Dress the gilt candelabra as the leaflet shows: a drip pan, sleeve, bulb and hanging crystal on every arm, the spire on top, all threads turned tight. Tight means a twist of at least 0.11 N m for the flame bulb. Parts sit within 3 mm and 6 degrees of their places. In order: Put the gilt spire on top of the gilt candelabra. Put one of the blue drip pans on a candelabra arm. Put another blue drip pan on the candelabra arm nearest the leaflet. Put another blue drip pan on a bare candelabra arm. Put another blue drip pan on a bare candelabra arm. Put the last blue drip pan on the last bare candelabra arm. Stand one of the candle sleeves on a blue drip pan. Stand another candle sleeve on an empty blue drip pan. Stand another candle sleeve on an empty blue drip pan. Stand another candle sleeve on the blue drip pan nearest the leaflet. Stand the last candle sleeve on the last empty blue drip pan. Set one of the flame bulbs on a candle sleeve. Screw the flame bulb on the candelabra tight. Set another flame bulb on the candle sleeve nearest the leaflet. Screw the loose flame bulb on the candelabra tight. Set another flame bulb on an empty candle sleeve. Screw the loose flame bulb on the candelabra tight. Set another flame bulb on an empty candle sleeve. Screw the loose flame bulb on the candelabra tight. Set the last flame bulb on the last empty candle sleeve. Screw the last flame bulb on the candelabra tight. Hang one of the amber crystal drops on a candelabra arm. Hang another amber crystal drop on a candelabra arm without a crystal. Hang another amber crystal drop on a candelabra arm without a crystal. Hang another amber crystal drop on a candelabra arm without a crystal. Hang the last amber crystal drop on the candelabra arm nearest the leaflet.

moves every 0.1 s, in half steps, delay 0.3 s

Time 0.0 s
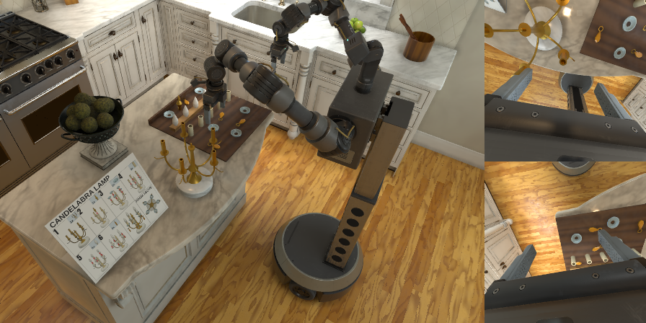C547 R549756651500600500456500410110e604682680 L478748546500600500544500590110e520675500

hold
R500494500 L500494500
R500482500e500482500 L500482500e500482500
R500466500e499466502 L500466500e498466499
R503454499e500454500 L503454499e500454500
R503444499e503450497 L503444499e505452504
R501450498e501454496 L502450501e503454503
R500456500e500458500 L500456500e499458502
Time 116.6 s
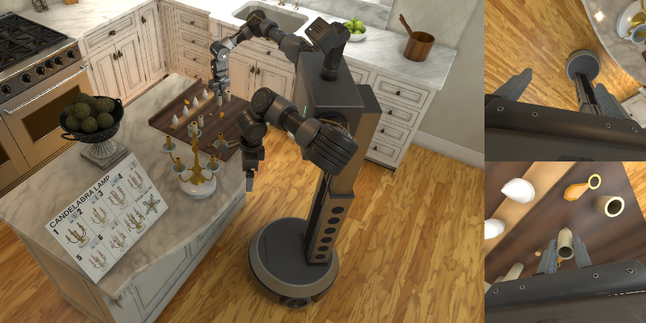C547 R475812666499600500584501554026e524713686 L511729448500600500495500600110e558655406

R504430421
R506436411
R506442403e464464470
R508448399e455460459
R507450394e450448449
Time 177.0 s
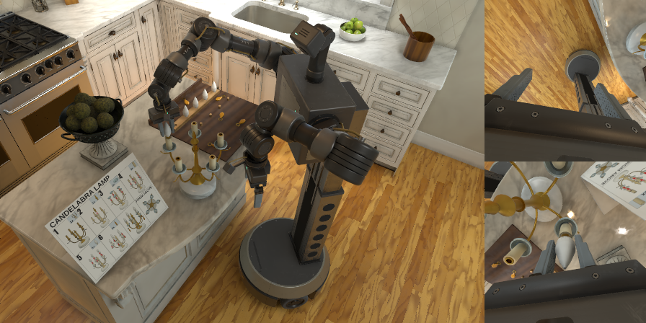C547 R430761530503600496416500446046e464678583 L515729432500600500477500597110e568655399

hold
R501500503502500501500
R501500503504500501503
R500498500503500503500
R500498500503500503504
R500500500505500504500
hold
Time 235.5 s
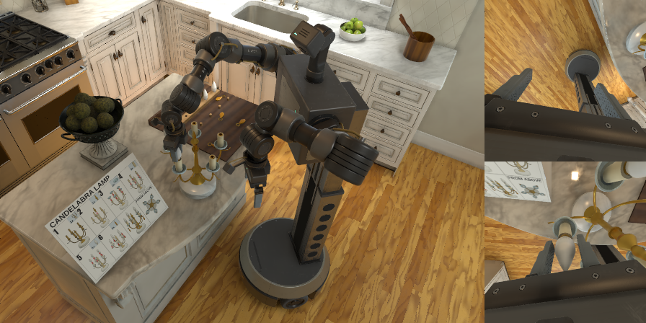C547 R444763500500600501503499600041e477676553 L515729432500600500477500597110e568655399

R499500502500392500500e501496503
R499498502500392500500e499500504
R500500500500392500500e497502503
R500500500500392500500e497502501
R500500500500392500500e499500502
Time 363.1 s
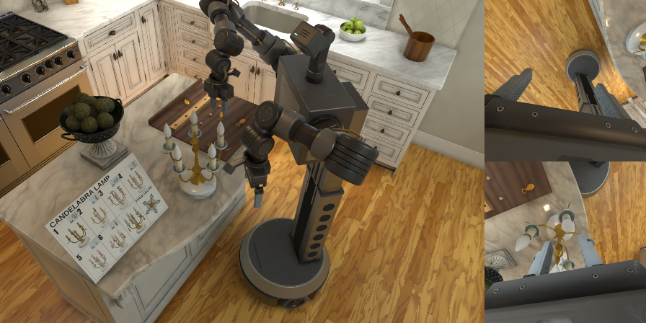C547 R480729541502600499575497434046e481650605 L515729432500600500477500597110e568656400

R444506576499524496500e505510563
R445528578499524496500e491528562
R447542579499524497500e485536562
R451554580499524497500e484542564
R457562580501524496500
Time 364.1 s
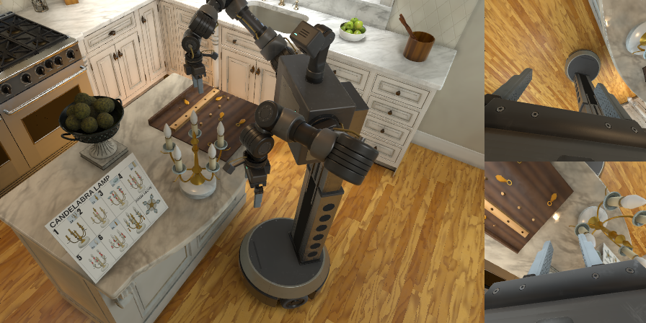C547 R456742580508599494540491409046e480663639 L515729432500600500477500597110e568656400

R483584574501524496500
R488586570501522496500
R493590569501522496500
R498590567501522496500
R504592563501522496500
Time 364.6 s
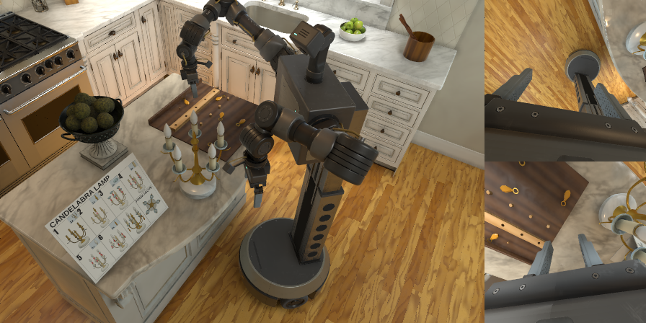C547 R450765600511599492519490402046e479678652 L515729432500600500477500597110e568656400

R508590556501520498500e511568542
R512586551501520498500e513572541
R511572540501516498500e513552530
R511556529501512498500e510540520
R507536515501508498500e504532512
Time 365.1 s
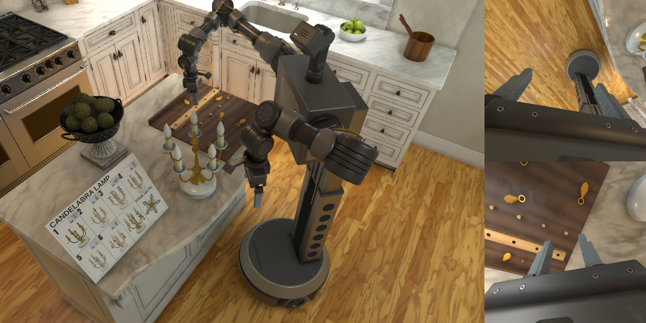C547 R451789616513599491499491400046e482696663 L515729432500600500477500597110e568656400

R507524509e504522508
R503510503500502500500e504506506
Re502498501
R500498500
hold
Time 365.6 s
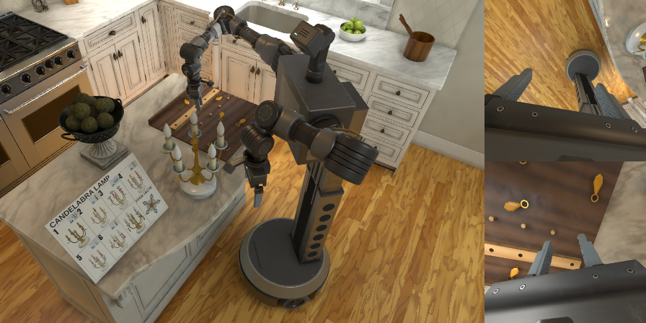C547 R453798620514599490493491401046e483703666 L515729432500600500477500597110e568656400

hold
B504500502
B515500508
B529500512
B542500511
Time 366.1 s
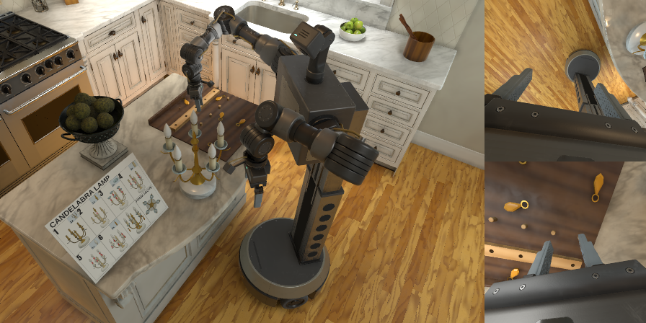C547 R453798620514599490493491401046e481703665 L515729432500600500477500597110e569656400

B551500513
B556499517
B556499519
B551499520
B540499517
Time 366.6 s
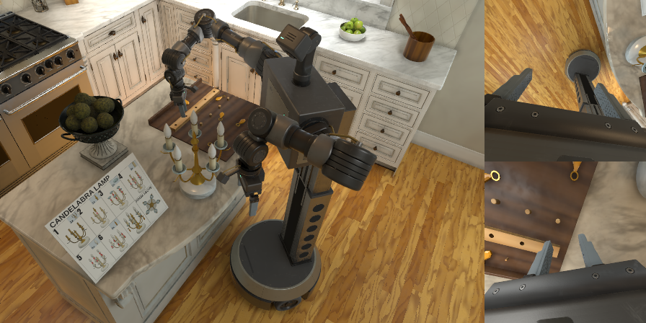C547 R423798600515599491502491400046e448703649 L502729419500600500468500595110e559656392

B528498511
B513498505
hold
hold
hold
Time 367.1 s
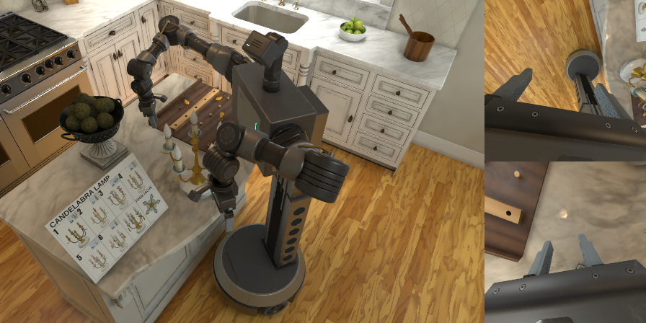C547 R401798585516598493508491401046e424703636 L490730409500600500463500593110e549656386

hold
hold
hold
hold
hold
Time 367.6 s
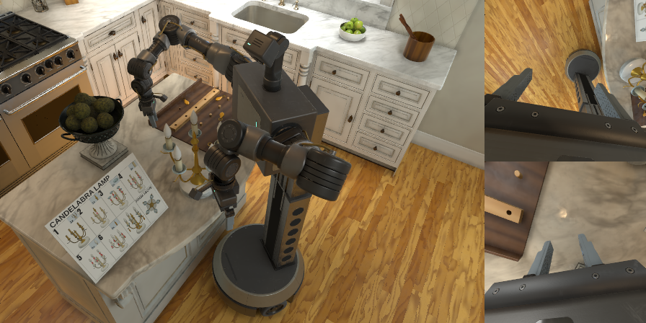C547 R402798586515599492508491401046e424703636 L492729410500600500463500593110e549656386

B500500500
B500500494
B500500482
B500500467
R499502504 L497500503 B500500455
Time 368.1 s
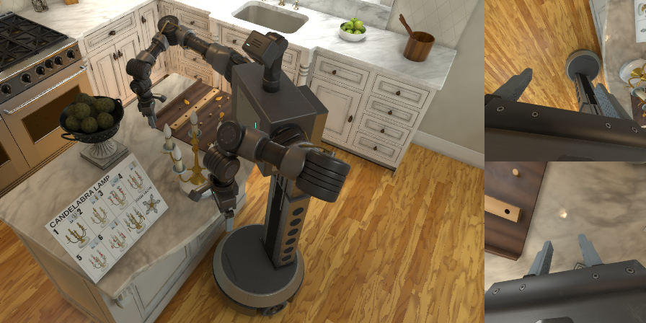C547 R402798586515599492508491401046e424703636 L492729410500600500463500593110e549656386

R502502507 L497498508 B500500444
B500500436
B500500430
R500498500 B500500427
B500500429
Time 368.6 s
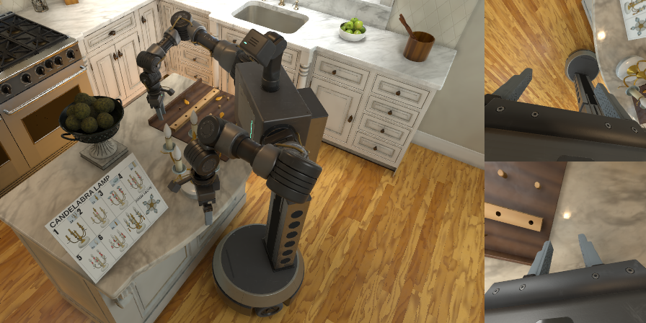C547 R415798611514599490490491401046e446703655 L470729421500600500480500598110e523656387

B499500434
B499500441
B500500451
B500500464
B500500478
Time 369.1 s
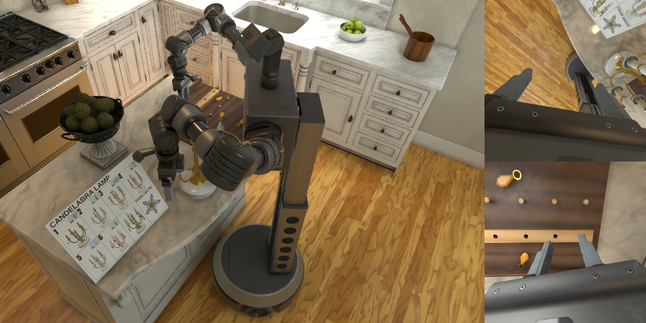C547 R441798641510599486464491407046e482703676 L445729443500600500506500600110e487656396

R498498495 L500502494
R498498495
hold
R501500498
hold
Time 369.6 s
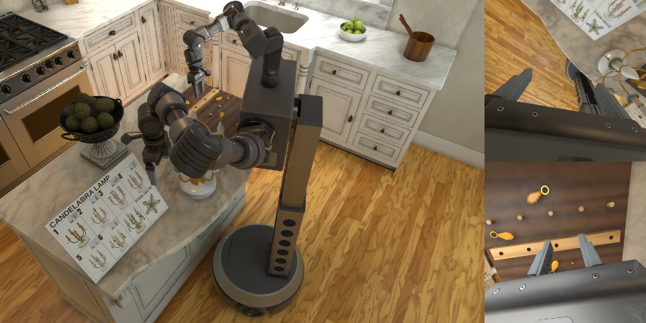C547 R449798648509599486458491410046e493703680 L439729450500600500514500599110e478656400

L501498503
hold
hold
R500500500
R496504505500504500500
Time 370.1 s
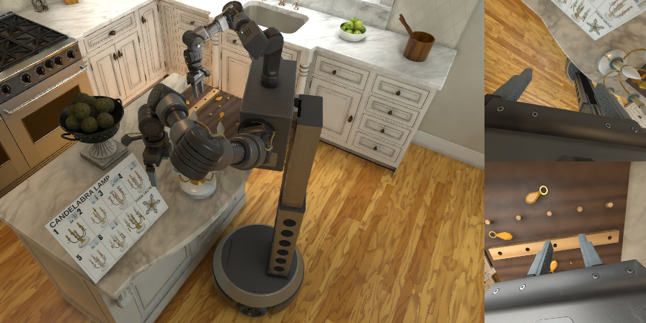C547 R449798647509599486458491410046e493703679 L440729450500600500514500599110e478656400

R489512513501508498500e496514501
R479524529501516496500e488528498
R470536543501524492500e475528491
R460546554501530492500e464526483
R452550559501534492500e457536479
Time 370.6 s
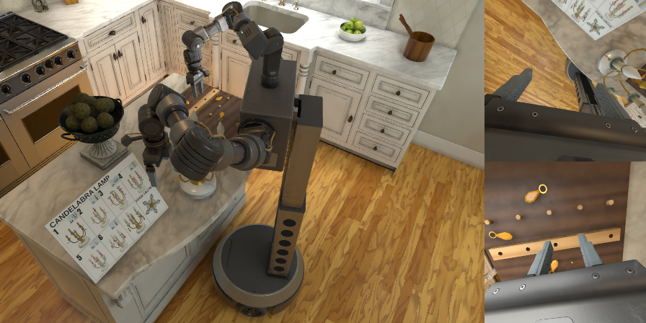C547 R448800649510598486454492412046e492706679 L440729449500600500513500599110e478656400

R451552561501536490500e450550474
R453554562500538489500e440550464
R458550555500534494500
R462540548499528496500
R474528533499520496500
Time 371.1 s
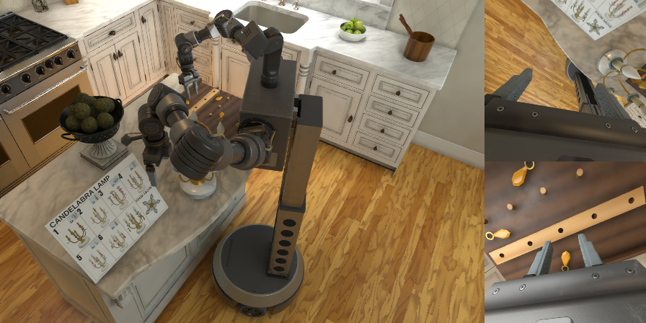C547 R436813664514597482430497429046e479716672 L440729450500600500513500599110e478656400

R485516520501512496500
R493508508503506499500
hold
R501500503
hold
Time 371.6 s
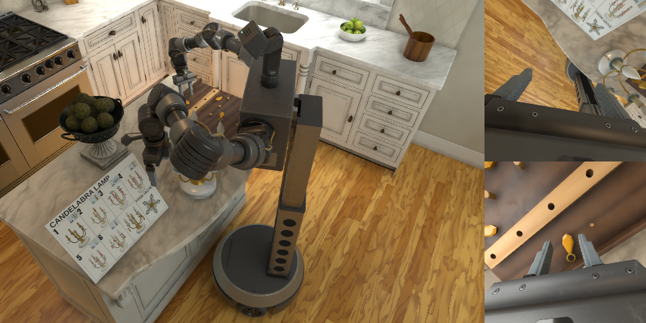C547 R429821673515596478417500444046e469724664 L439729450500600500514500599110e478656400

hold
hold
R498506499
R498514499500500500497
R500528500
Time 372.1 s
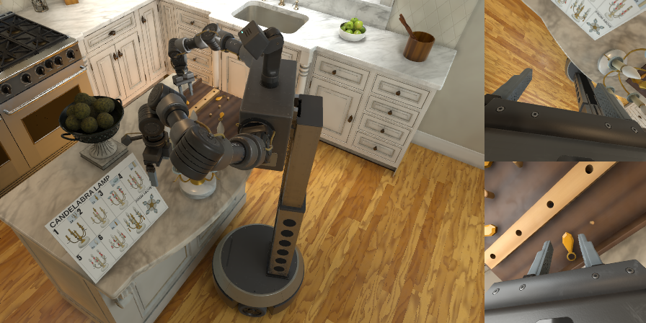C547 R429821674514597479417500445046e469724664 L440729450500600500514500599110e478656400

R500540500
R500546500500500500494
R500542500499500502493e489546482
R498530499e494534487
R501518498500500500500
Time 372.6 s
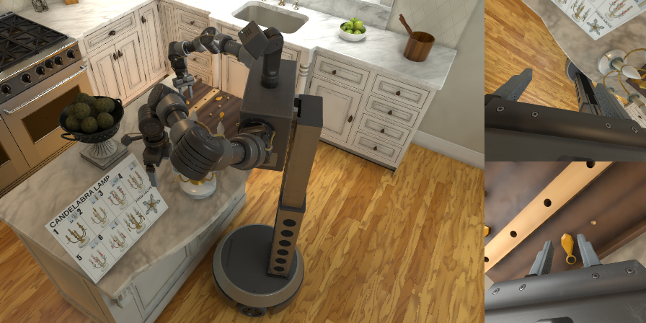C547 R429828673515597479417500445038e467730661 L440729450500600500514500599110e478656400

R500506500
R500502500
hold
R500500500500500500482
hold
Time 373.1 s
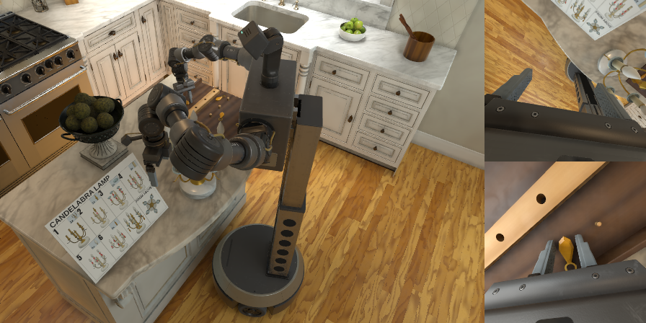C547 R429833673514597478417500445036e466735658 L440729450500600500513500599110e478656400

hold
hold
hold
hold
R500492500500500500504
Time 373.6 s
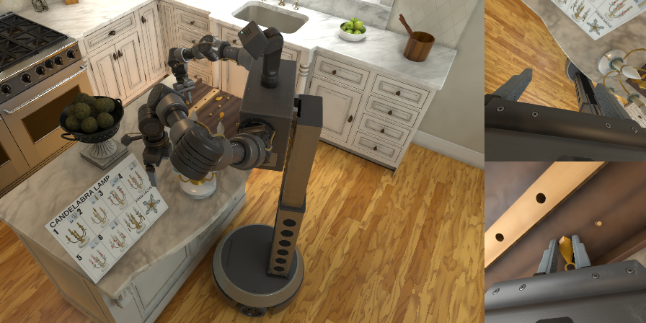C547 R429833673514597478417500445025e466735658 L440729450500600500514500599110e478656400

R500480500500498500500
R501462498495490502500
R502448494490478505500
R507434479483460511500
R511428462475444517500
R516430442471434522500
R522442425471432524500
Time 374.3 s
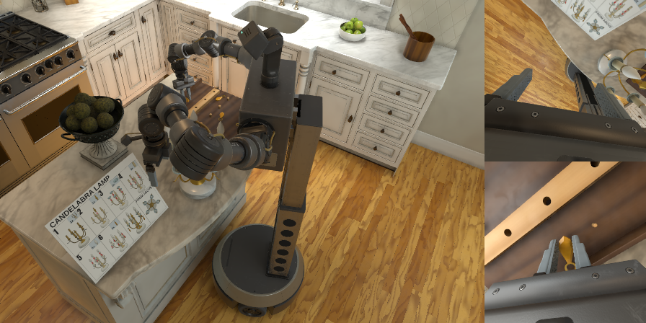C547 R429825672514596476424495436025e469727664 L440729450500600500514500599110e478656400

R523456417471436524500
R522466412470438526500e532472524
R521474414472442526500e529482521
R522480419474448527500e530492517
R520484424476452526500
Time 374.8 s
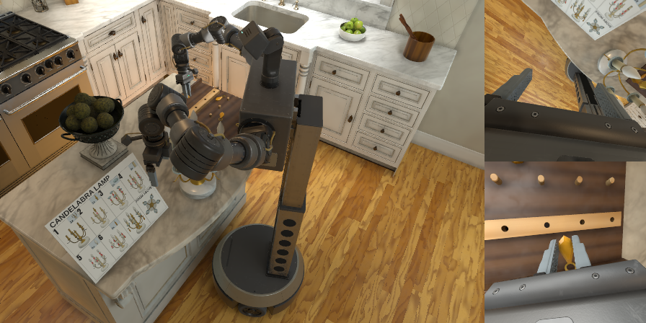C547 R434809653513590459481462410025e480716673 L440729450500600500513500599110e478656400

R519488428478456526500
R516490429480458527500
R517490432481462525500
R517488434481462525500
R515490433480464527500
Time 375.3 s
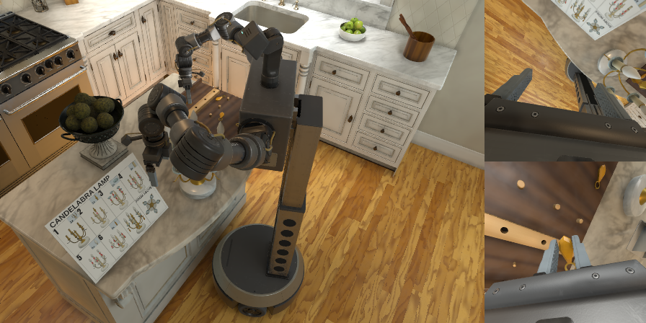C547 R438805635513584448526446420025e486715677 L440729450500600500514500599110e478656400

R515490431479464529500
R517490432481464529500
R518490430481464531500e501504503
R517490426480464533500
R520488418479462537500
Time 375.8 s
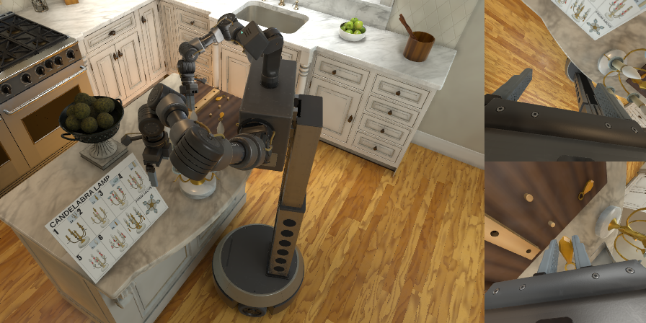C547 R443802615512577438567447448025e488718678 L440729450500600500514500599110e478656400

R522488412478460539500
R523488404476460545500
R524488400475460546500
R523488409479464543500e477518486
R520490424483470536500
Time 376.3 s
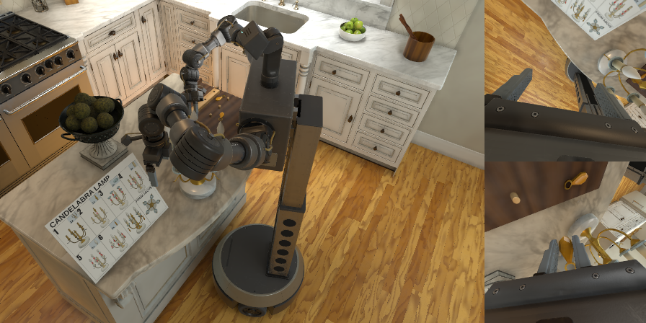C547 R448799595512569429592465481025e487721677 L440729450500600500514500599110e478656400

R514494448486480527500
R507496468490488516500
R505498487
R501500496499498502500
R500500500
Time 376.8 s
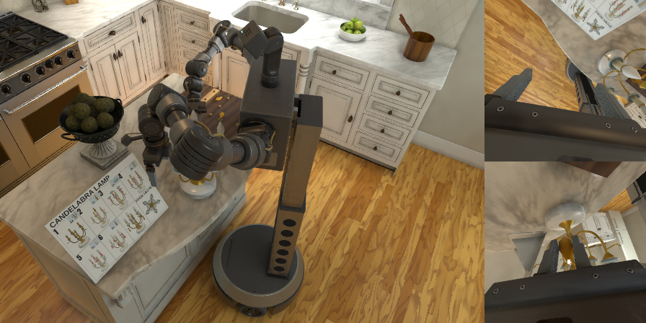C547 R453797575510560421599498511025e483725674 L440729449500600500514500599110e478656400

hold
hold
R501502498
R499504496
R499506491497502501500
R498508487496502501500
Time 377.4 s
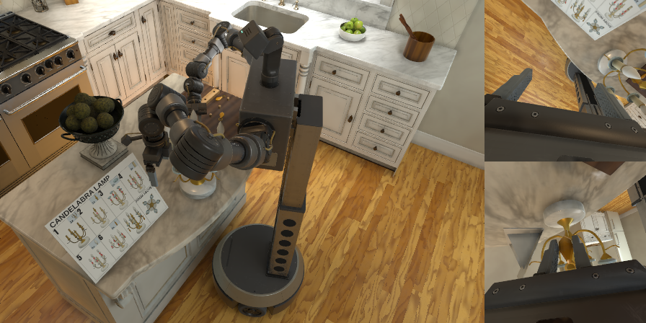C547 R453797575511560421599499512025e482725674 L440729450500600500514500599110e478656400

R501512479
R502516475494500498500
R502516477490502499500
R502514482485502499500
R501510484484500499500
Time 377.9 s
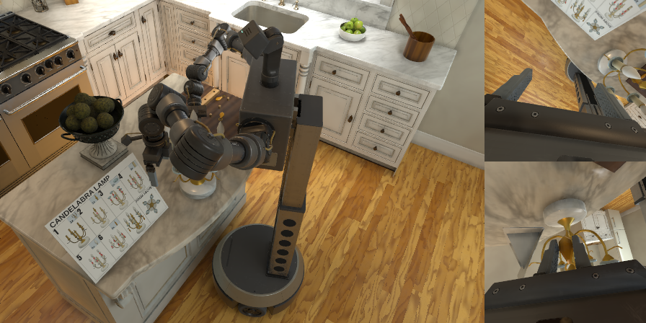C547 R453800570510558419599499511025e480729672 L440729450500600500514500599110e478656400

R502510482482500498500
R502512482482500498500
R501512484480500497500
R503508484480500497500
R503506486482500498500
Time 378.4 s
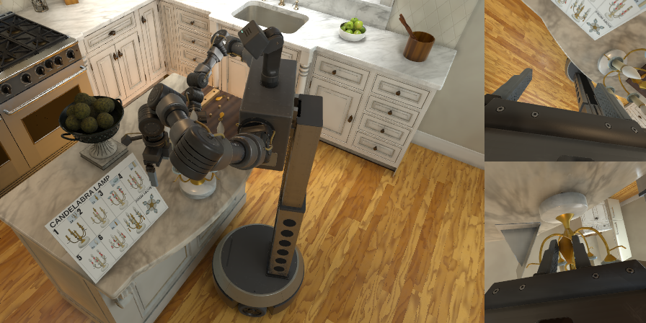C547 R453803566511546412599499511025e481737670 L440729450500600500514500599110e478656400

R501504490485500499500
R503504492487500500500
R501502496492502499500e499508497
R499500496494502500500
hold
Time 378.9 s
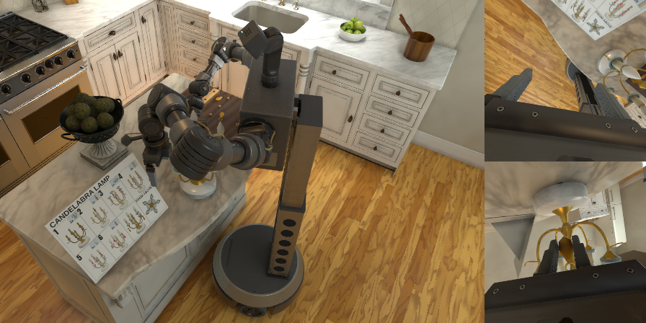C547 R454805562512532406599499512025e482744668 L440729450500600500514500599110e478656400

R500500500
hold
hold
hold
R500500500500500500517
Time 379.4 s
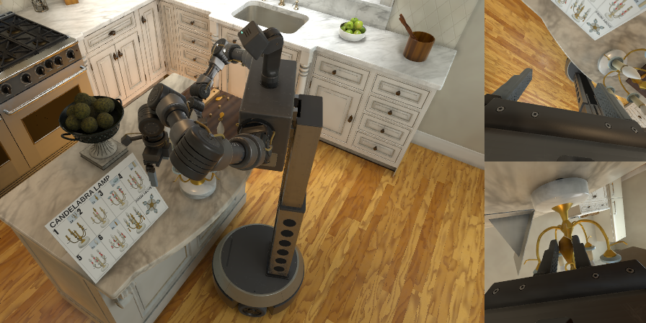C547 R454805562511528405599499511025e481745668 L440729450500600500513500599110e478656400

hold
hold
hold
hold
hold
hold
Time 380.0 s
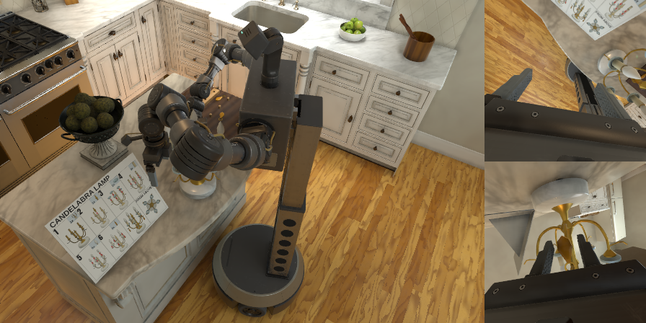C547 R454805562511528405599499511042e481745668 L440729450500600500514500599110e478656400

hold
hold
R500498506
R499494516
R496490535
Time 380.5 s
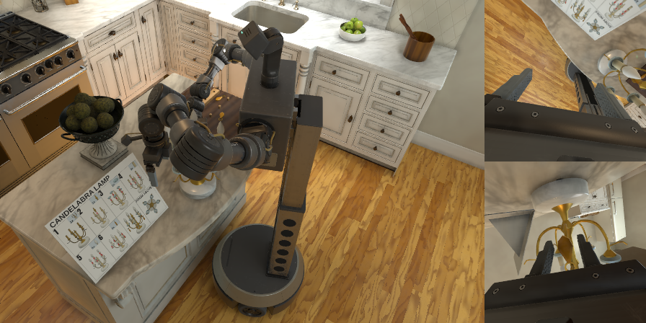C547 R454805562511528405599499511042e481745668 L440729450500600500514500599110e478656400

R495486551501498504500
R494484572503498527500
R494484591505496553500
R499490601509494567500
R503496607510492574497
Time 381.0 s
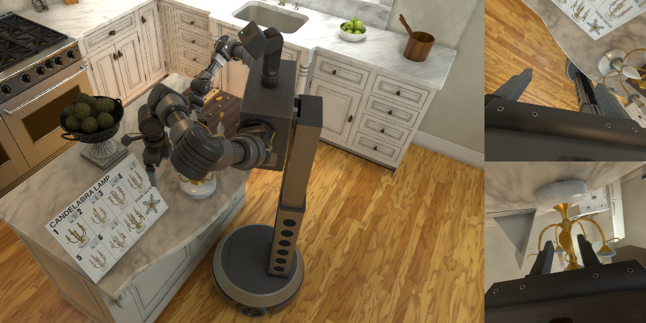C547 R452802575508531405599512512042e487740673 L439729450500600500514500599110e478656400

R506504604513492572500e568460534
R511508597513492566500e564462529
R511508584514492558500e558474522
R510510574515490550500
R508510562515492543500
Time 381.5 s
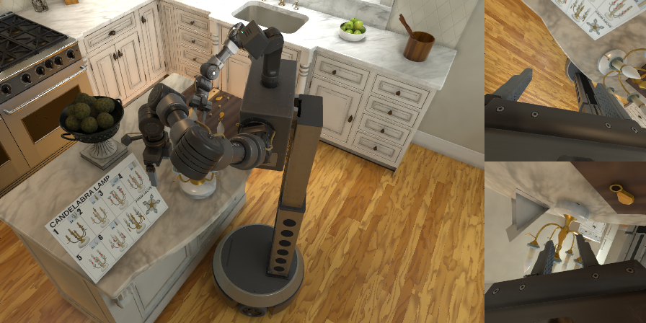C547 R454802602491541409572565522039e504728684 L440729450500600500514500599110e478656400

R509510554513492536500
R509508548510494531500
R508508543509494529500
R508508539510494525500
R506506536511494523500
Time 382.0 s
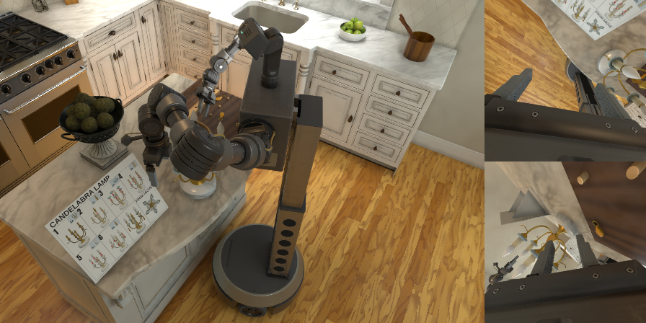C547 R456804616483546413546582534039e516725687 L440729450500600500513500599110e478656400

R505506534509494522500
R506506532508496520500
R506506532508496520500
R506506532510494520500
R508508532510494520500
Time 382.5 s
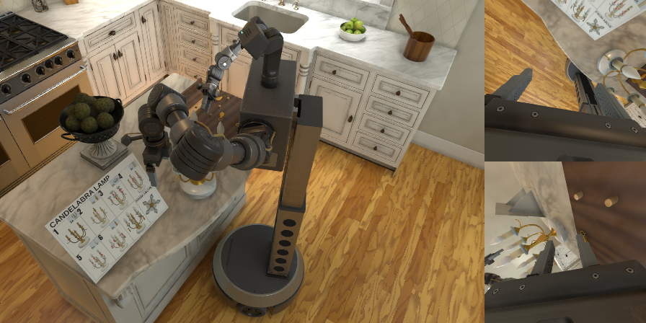C547 R458806626476549416524587544039e522724688 L440729450500600500514500599110e478656400

R508508532510494520500
R508508532510494520500
R509506535512494521500
R510508539513494524500
R509508541514492526500
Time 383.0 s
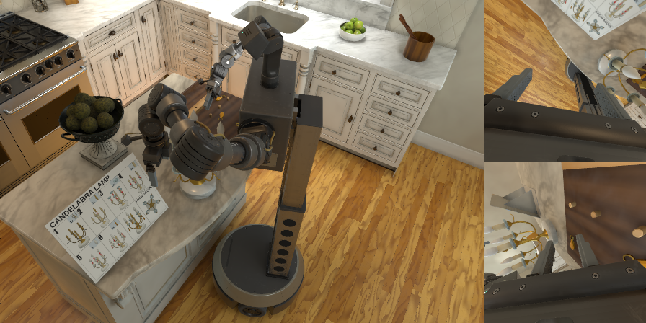C547 R459808634472551419506585552039e527723688 L440729450500600500514500599110e478656400

R511510546516490527500
R511512553519490530497
R512514562522488535500
R515516571527486539500
R519520579531484545500
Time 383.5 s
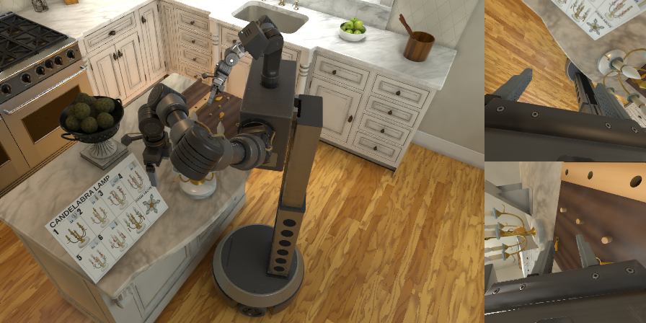C547 R462810646465555424482576563039e533722688 L440729450500600500514500599110e478656400

R522522590536480549500
R523522597542478551500
R523522599544478549500
R522522588542480542500
R518516570535484533500
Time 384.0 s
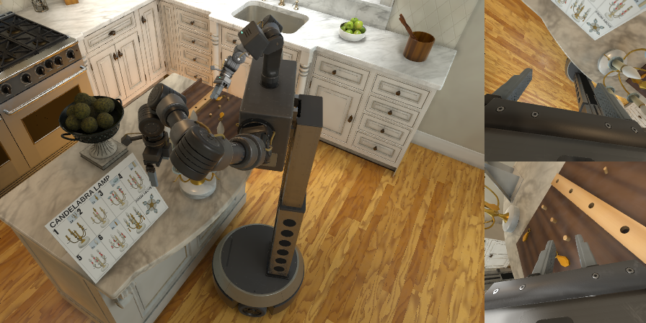C547 R468816671451559436442533575036e538722688 L440729450500600500514500599110e478656400

R511510548524488523500
R507506530514492513500
R502504513
R501502503502500501500
hold
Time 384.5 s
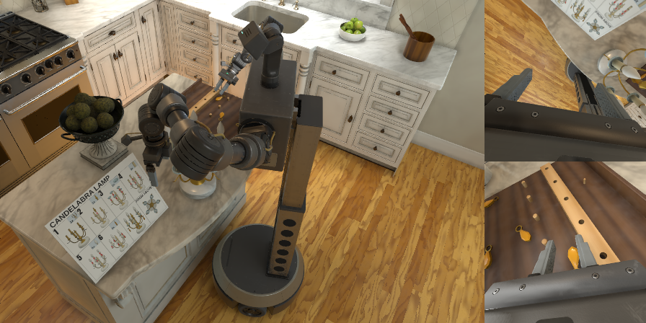C547 R471819685445561444430501571036e539723688 L440729450500600500514500599110e478656400

hold
R498506499
R498514499
R497528501500502500500
R499538502
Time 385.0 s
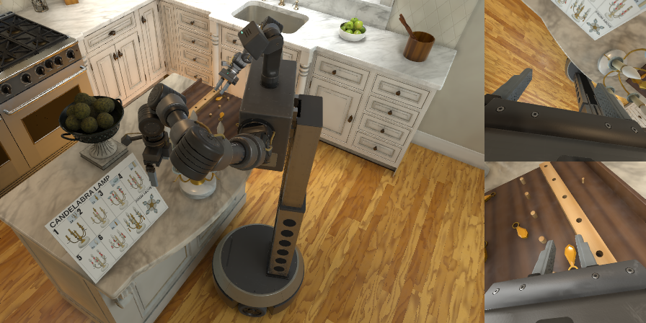C547 R471821685444562444430500571036e538723688 L440729450500600500514500599110e478656400

R500544500
R500540500
R501530498
R501518498
hold
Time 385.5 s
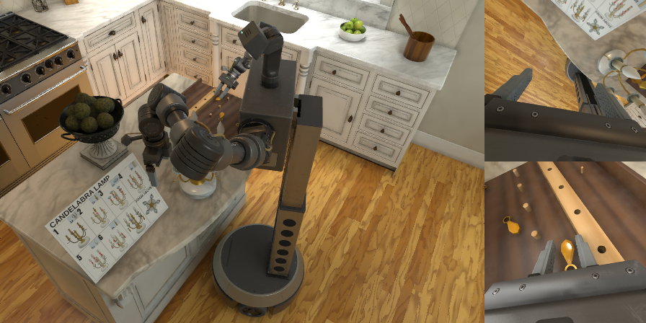C547 R471830686444562445430501572036e531731687 L440729450500600500514500599110e478656400

R500502500
hold
R500500500499502502482
hold
R500500500500500500500
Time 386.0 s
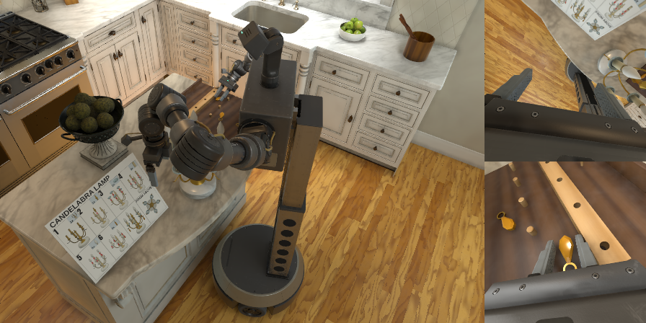C547 R471832685444562445430500572036e529734687 L440729450500600500514500599110e478656400

hold
hold
hold
hold
R503500499500500500504
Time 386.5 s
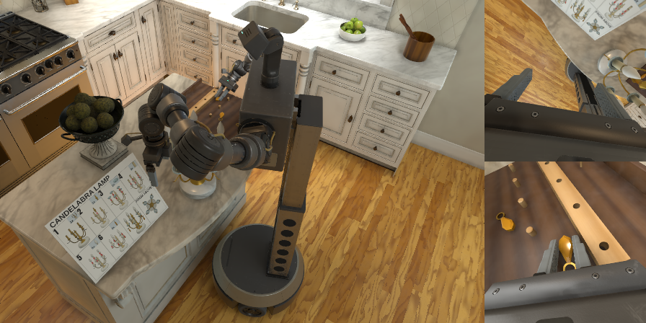C547 R471832686443561445431500572025e530734687 L440729450500600500514500599110e478656400

hold
R500500500
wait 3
R500490500
R500478500502500501500
R499464502508498501500
R499452497515496501500
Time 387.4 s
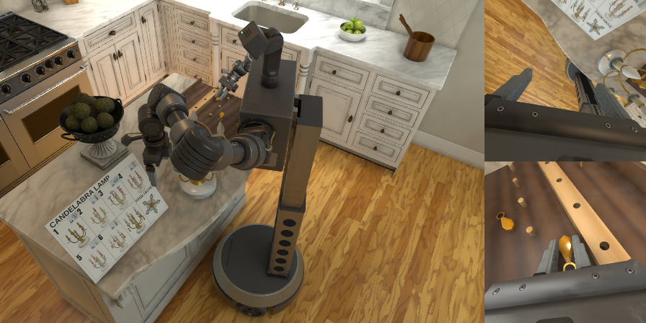C547 R471831685443561445431500572025e530734687 L440729450500600500514500599110e478656400

R492446480525494500500
R487448459534490499500e575448498
R481454440539486497500e554462496 Le501496498
R476464430542484494500
R471472424542482494500
